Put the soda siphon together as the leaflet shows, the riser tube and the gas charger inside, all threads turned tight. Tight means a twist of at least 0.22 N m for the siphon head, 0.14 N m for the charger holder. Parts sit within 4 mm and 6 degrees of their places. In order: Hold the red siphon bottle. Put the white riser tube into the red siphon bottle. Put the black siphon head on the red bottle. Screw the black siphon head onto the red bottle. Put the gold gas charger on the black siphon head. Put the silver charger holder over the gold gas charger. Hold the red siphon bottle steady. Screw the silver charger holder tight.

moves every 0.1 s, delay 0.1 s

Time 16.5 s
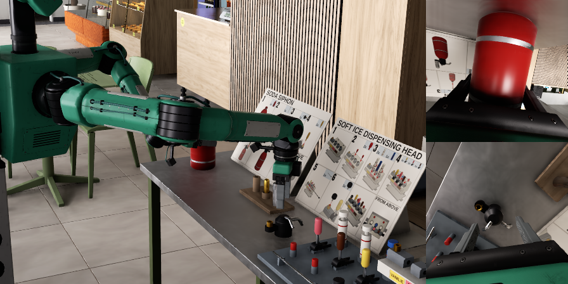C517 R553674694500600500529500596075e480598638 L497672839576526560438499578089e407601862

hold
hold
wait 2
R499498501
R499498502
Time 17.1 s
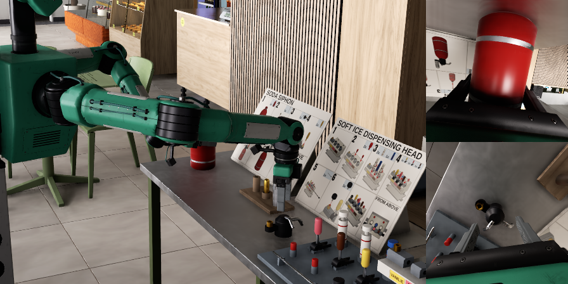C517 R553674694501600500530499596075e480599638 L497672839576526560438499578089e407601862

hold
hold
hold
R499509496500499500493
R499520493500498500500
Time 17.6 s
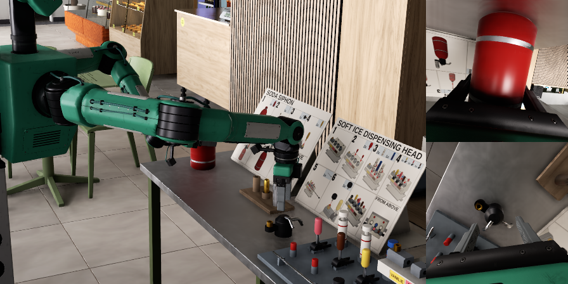C517 R553674694501600500529499596075e480599638 L497672839576526560438499578089e407601862

R499527494499498500500
R499527498
R499524500500499500500
R498517500e505502508
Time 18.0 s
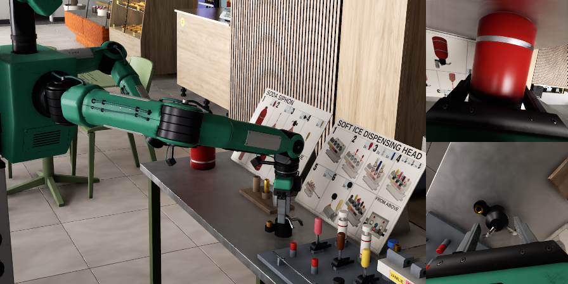C517 R553683692500600500527500596068e481601640 L497672839576526560438499578089e407601862

R498508500e503500506
Re502500504
R499499500
R499498500500500500460
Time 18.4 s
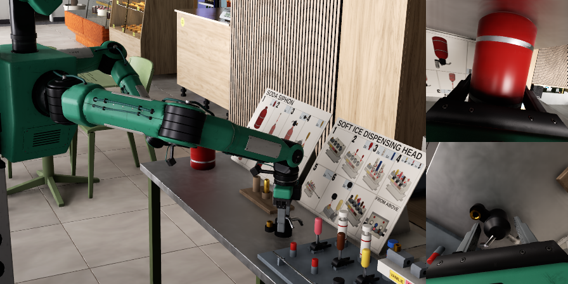C517 R553690692500600500527500596068e482601641 L497672839576526560438499578089e407601862

R499498500500500500460
R499498500500500500460
R498498500500500500490
R498498500500500500490
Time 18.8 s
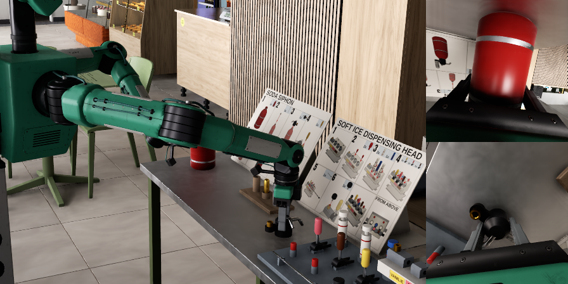C517 R553690692500600500527500596049e482601641 L497672839576526560438499578089e407601862

R499498500500500500490
hold
hold
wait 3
R498482502
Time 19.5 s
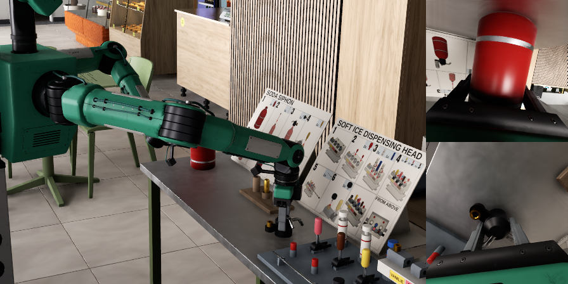C517 R554690692500600500527500596049e482601641 L497672839576526560438499578089e407601862

R497465504
R495453510500497500500
R492450517500494500500
R488451526500491500500e503488505
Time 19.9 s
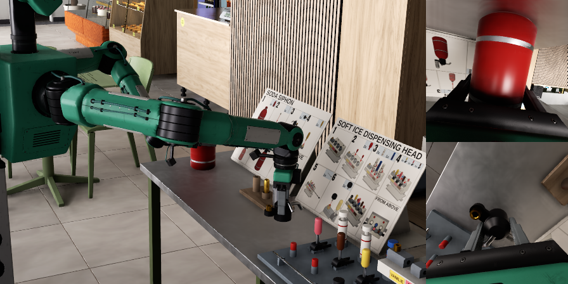C517 R552675695500600500524500597049e481599639 L497672839576526560438499578089e407601862

R485455533500488500500e506488509
R483460538500485500500e509487514
R482465541500484500500
R480469543500484500500
